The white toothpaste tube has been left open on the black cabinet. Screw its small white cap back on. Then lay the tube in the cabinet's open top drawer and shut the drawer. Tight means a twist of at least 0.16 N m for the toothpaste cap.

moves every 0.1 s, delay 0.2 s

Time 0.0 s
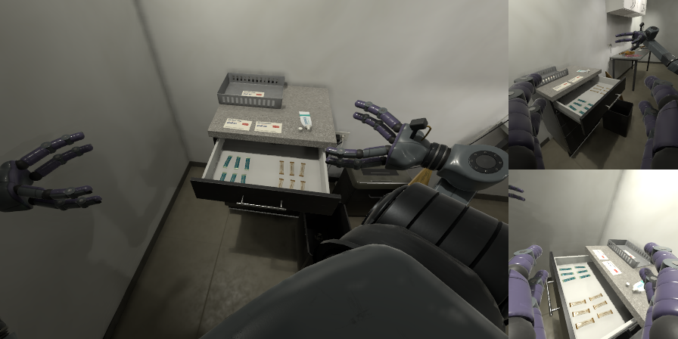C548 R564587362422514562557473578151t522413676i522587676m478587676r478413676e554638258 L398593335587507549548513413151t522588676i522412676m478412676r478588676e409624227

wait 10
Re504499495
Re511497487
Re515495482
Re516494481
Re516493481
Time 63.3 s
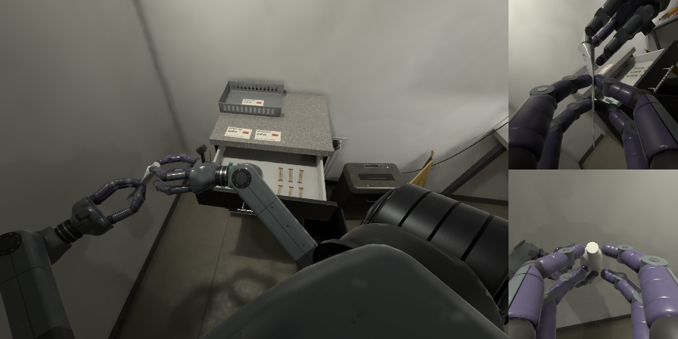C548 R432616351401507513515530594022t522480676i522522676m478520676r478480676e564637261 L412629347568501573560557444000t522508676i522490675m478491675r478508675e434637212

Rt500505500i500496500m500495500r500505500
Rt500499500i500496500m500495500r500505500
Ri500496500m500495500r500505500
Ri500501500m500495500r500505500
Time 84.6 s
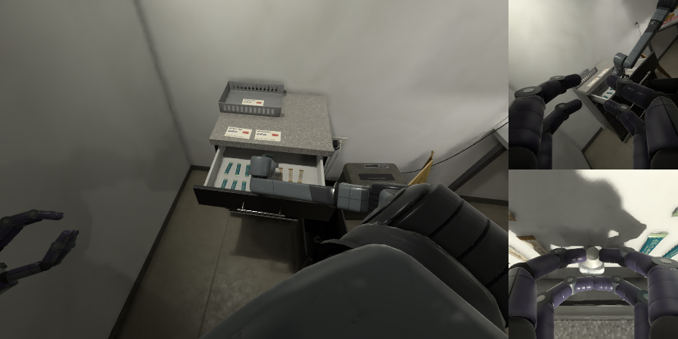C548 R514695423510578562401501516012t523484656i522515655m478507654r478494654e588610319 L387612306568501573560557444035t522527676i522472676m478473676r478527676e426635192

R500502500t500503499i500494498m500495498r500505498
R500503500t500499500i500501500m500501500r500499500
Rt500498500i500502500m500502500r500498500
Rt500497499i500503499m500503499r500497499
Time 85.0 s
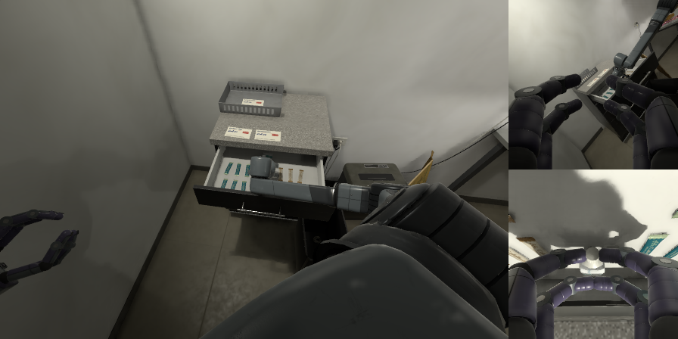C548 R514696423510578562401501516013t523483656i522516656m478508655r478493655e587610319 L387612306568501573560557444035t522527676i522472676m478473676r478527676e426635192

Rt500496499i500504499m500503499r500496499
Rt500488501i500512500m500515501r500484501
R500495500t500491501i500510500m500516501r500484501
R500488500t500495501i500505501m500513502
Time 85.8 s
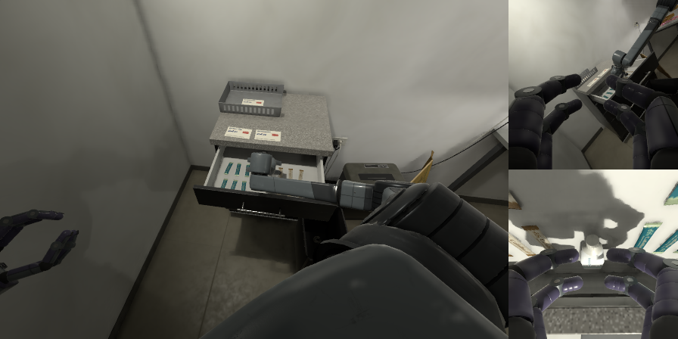C548 R514686423510577562401500515034t523473656i522527656m478526656r478474655e591607320 L387612306568501573560557444035t522527676i522472676m478473676r478527676e426635192

R503454495
R506460489
R513473475
R520487462
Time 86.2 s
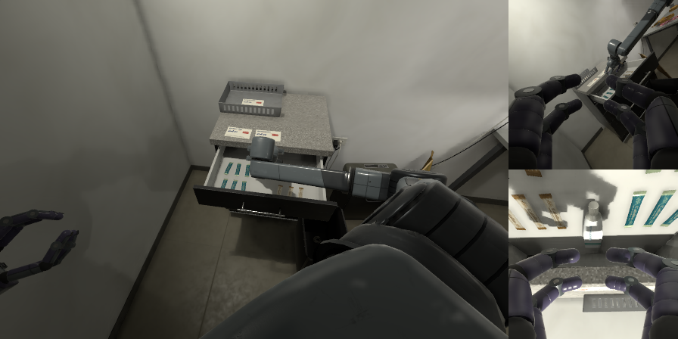C548 R515666421510577563401500515034t523474656i522526656m478526656r478474656e598597322 L387612306568500573560557444035t522527676i522472676m478473676r478527676e426635192

R522496460499500500500e530457496
R520499464
R518500466
R515501471
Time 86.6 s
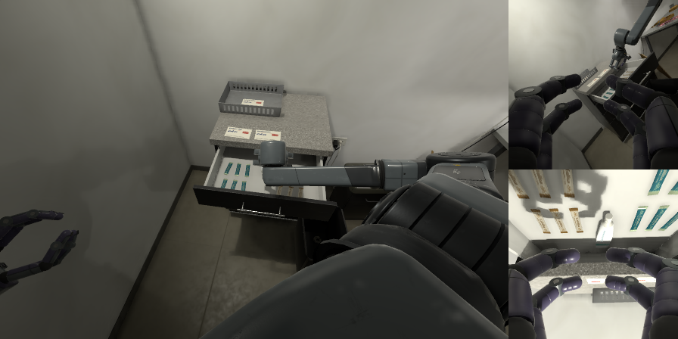C548 R524663404509578562401500515034t523474656i522526656m478526656r478474656e611579320 L387611306568500573560557444035t522527676i522472676m478473676r478527676e426635192

R513501476
R511501478499500500500
R510500479e486444519
R511500479e490461510 L499500500e502501502
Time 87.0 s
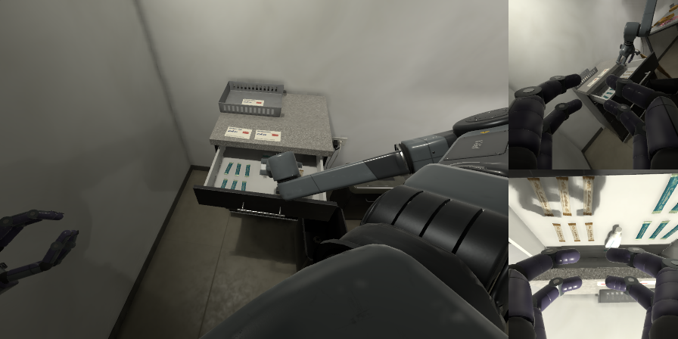C548 R530663392509577563401500515034t523474656i522526656m478526656r478474656e611555327 L387612306568500573560557444035t522527676i522472676m478473676r478527676e426635192

R516500471e491460506
R523500459499499499500
R527499451
R528500447499500500500
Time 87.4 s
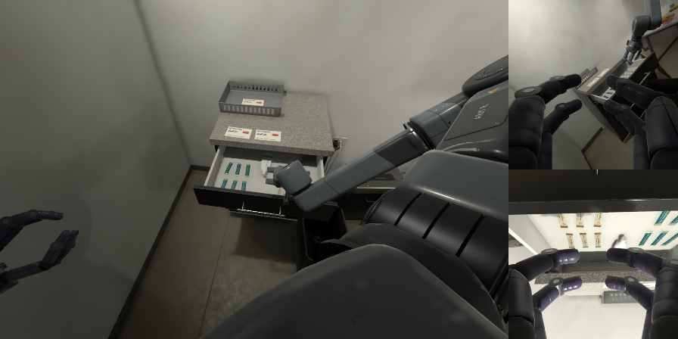C548 R537663378509578562401500514034t523474656i522526656m478526656r478474656e606535330 L387612306568500573560557444035t522527676i522472676m478473676r478527676e426635193

R527504450
R525510457
R521520468
R517532481
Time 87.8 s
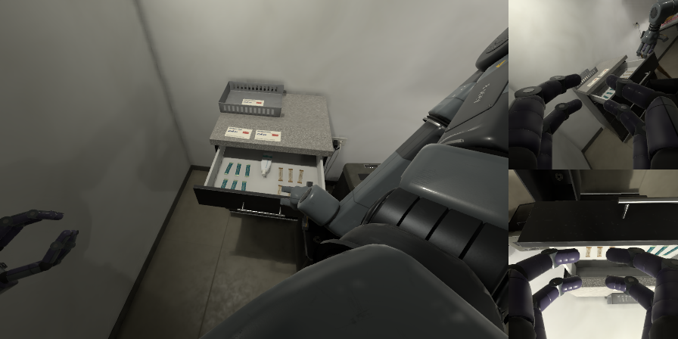C548 R549665357508578562401500514034t523474656i522526656m478526656r478474656e604526330 L387612306568500573560557444035t522527676i522472676m478473676r478527676e426635193

R515540490499501500500
R514543493
R513540494500501500500
R511535495500501500500
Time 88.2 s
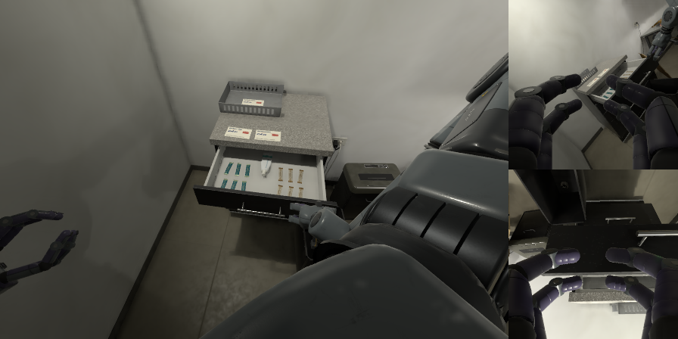C548 R556681350509579561401500515034t523474656i522526656m478526656r478474656e610543328 L387612306568501573560557444035t522527676i522472676m478473676r478527676e426635193

R508526496
R505517497
R502509498
hold
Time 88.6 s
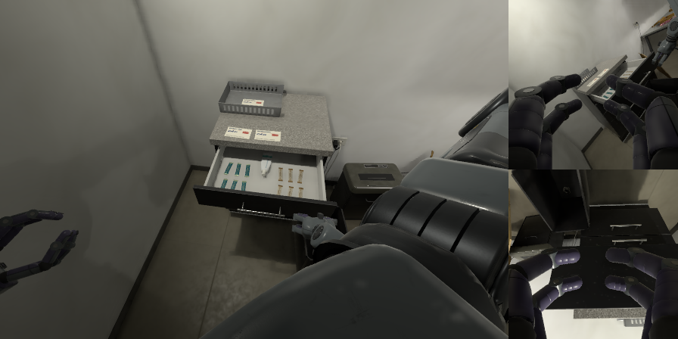C548 R559693349510578561401500515034t523474656i522526656m478526656r478474656e614555324 L387612306568501573560557444035t522527676i522472676m478473676r478527676e426635193

hold
R500499500500501500500
hold
R500500500
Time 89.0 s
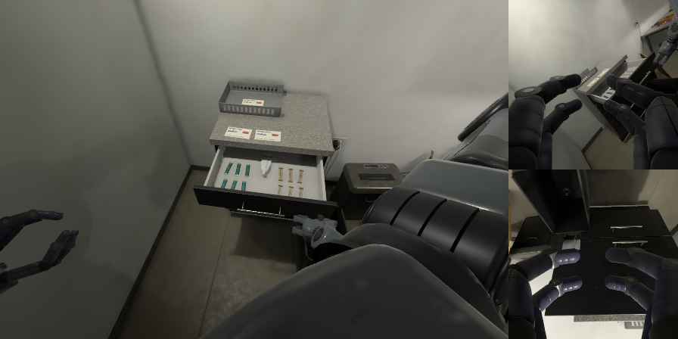C548 R560694349510579561401500516034t523474656i522526656m478526656r478474656e614556323 L387612306568501573560557444035t522527676i522472676m478473676r478527676e426635193

R500500502
R501500504
R502500508
R502500514501500500500
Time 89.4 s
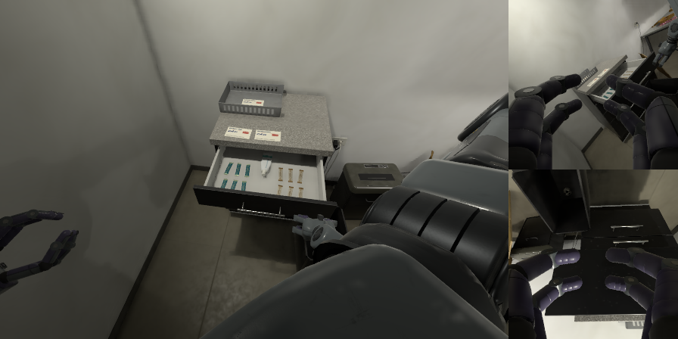C548 R560694349510579561401500516034t523474656i522526656m478526656r478474656e614556323 L387612306568501573560557444035t522527676i522472676m478473676r478527676e426635193

R502500519502499499500
R503500523502499499500
R505500528502500500500
R506500535503500500500
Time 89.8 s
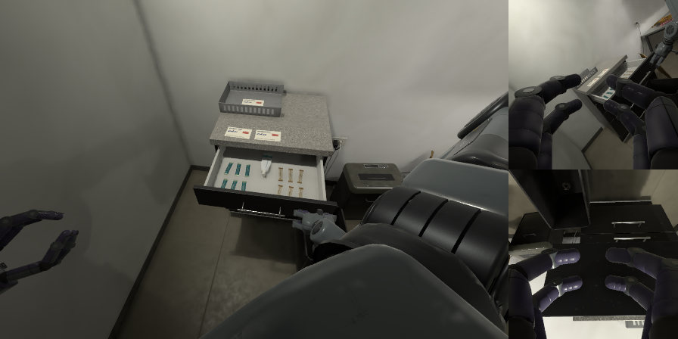C548 R561694358510577563401501515034t523474656i522526656m478526656r478474656e614555324 L387612306568501573560557444035t522527676i522472676m478473676r478527676e426635193

R507500544504500499500m500500501
R508500547504500500500
R508500548504500500500
R508500549504500499500
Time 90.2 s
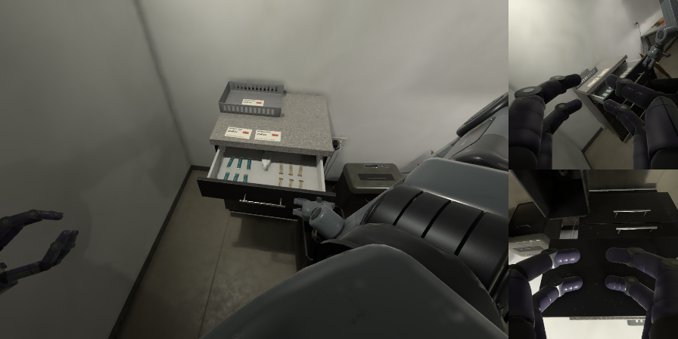C548 R564694374510574567401500515034t523474656i522526656m478527655r478474655e614555324 L387612306568501573560557444035t522527676i522472676m478473676r478527676e426635193

R508500548503500499500m500500501r500499501
R507500548503500500500
R507500548504500500500
R508500547504500500500r500499501
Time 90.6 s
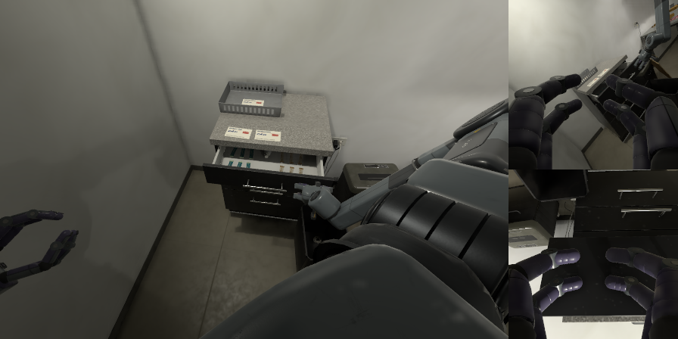C548 R567695395511570571401500515034t523474656i522526656m478526656r478474656e614560323 L387612306568501573560557444035t522527676i522472676m478473676r478527676e426635193

R508500547504500500500
R507500546504500499500
R506500540r500498501
R505500531502500500500m500501501
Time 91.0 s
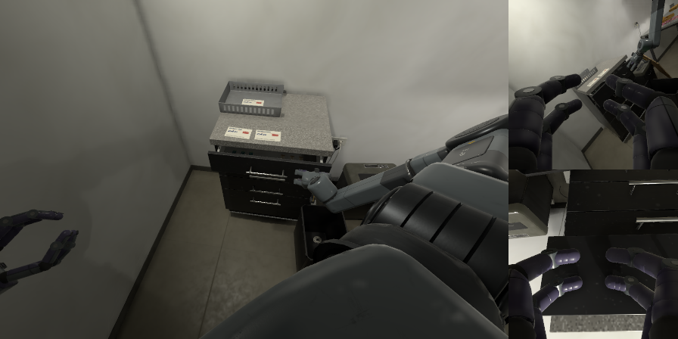C548 R570695416512565575401501515034t523474656i522526656m478526656r478474656e614569321 L387612306568501573560557444035t522527676i522472676m478473676r478527676e426635193

R504500522
R503499517r500499500
R502499513
R501499510
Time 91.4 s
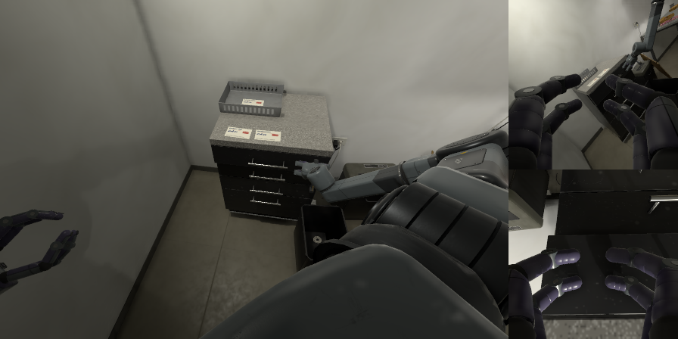C548 R572695427512564576401501515034t523474656i522526656m478527656r478473656e612575321 L387612306568501573560557444035t522527676i522472676m478473676r478527676e426635193

R501500506
Rm500501500
Rm500500499r500501500
hold
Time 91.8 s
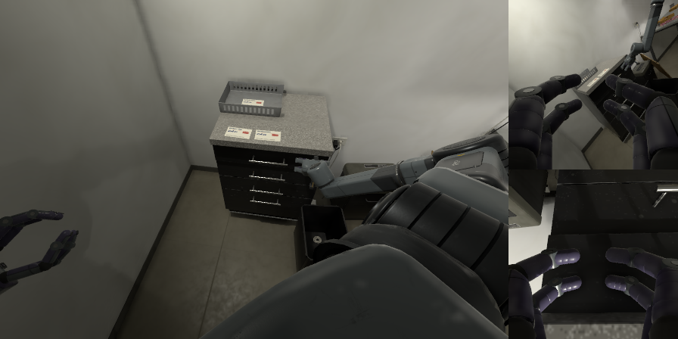C548 R573694430512564576401500515034t523474656i522526656m478527657r478472656e612576321 L387612306568501573560557444035t522527676i522472676m478473676r478527676e426635193

R500500500
hold
R500499498
R499497494
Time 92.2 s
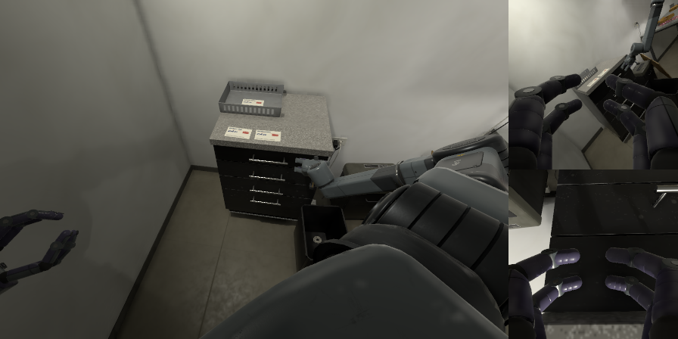C548 R573695430512564576401500515034t523474656i522526656m478527656r478473656e612577321 L387612306568501573560557444035t522527676i522472676m478473676r478527676e426635193

R498492488499500500500
R497487482
R496482475498500500500
R495479469497500500500
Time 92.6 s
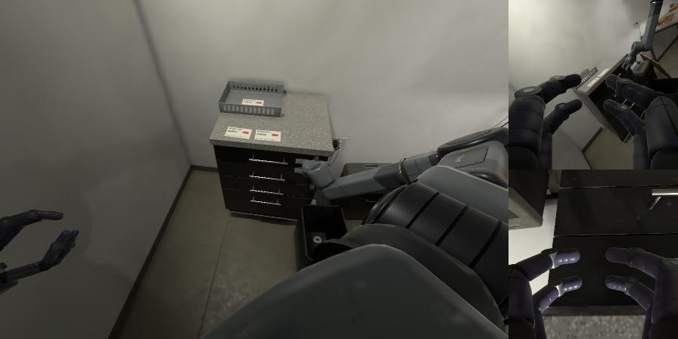C548 R572691425512564576401500515034t523474656i522526656m478527656r478473656e613570322 L387612306568501573560557444035t522527676i522472676m478473676r478527676e426635193

R495477466
R495476465498501501500
R495478468497501501500
R496482473
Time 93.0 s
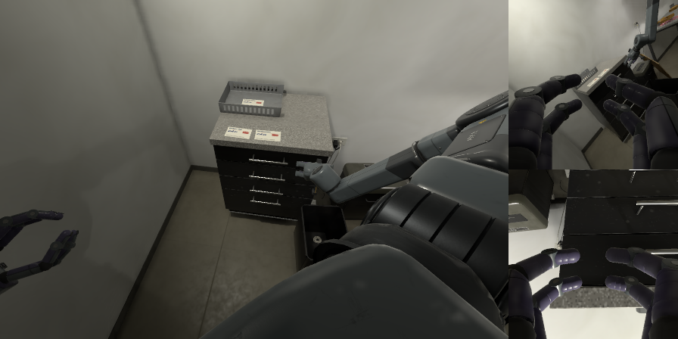C548 R570681410511567573401500515034t523474656i522526656m478527656r478473656e612549326 L387612306568500573560557444035t522527676i522472676m478473676r478527676e426635193

R497486480498500500500
R498491487
R499495494
R499498498
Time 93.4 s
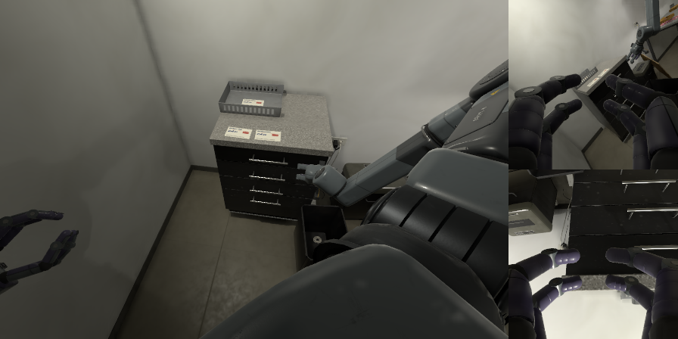C548 R568675401511569571401500516034t523474656i522526656m478527656r478473656e609537328 L387612306568500573560557444035t522527676i522472676m478473676r478527676e426635193

hold
hold
hold
hold
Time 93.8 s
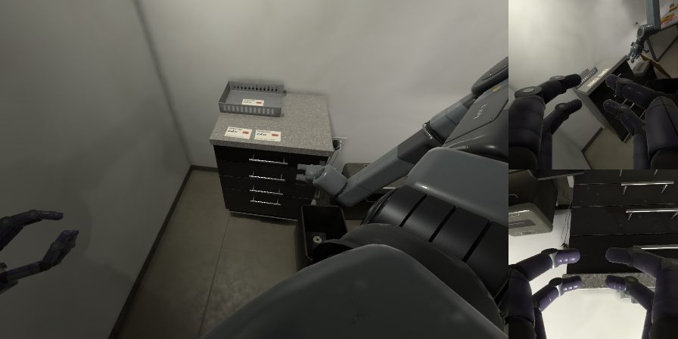C548 R568674400511569571401500516034t523474656i522526656m478527656r478473656e609537328 L387612306568501573560557444035t522527676i522472676m478473676r478527676e426635193

hold
hold
hold
hold
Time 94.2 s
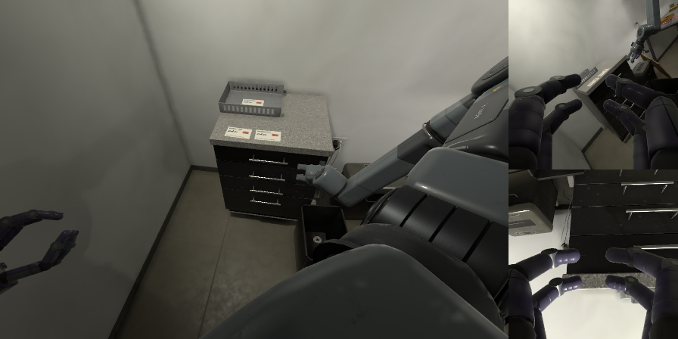C548 R568674400511569571401500516034t523474656i522526656m478527656r478473656e609537328 L387612306568501573560557444035t522527676i522472676m478473676r478527676e426635193

hold
hold
hold
hold
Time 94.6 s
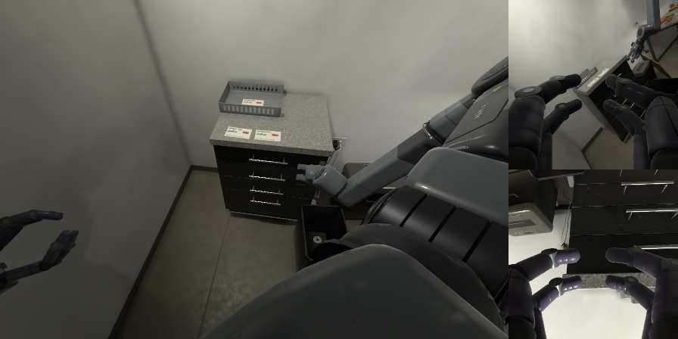C548 R568674400511569571401500516034t523474656i522526656m478527656r478473656e609537328 L387612306568501573560557444035t522527676i522472676m478473676r478527676e426635193

done
